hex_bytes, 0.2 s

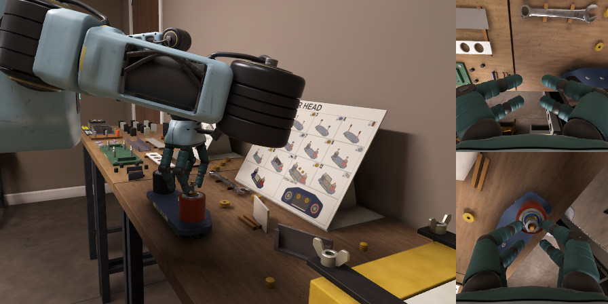R -83 222 709, 0 100 0, -49 0 -87, 26, tips 18 -21 131, 19 22 132, -19 21 131, -19 -20 131. L -149 128 1059, 0 100 -1, 48 -1 -88, 24, tips 19 20 109, 19 -20 109, -19 -19 109, -19 20 109. Base. Camera 334, 1 21 98, 100 -3 0

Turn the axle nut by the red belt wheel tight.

80C8647F88007FD2B8C39800800800800800800800800800800800800800800800800800800C91800800800800800800800800800800800800800800800
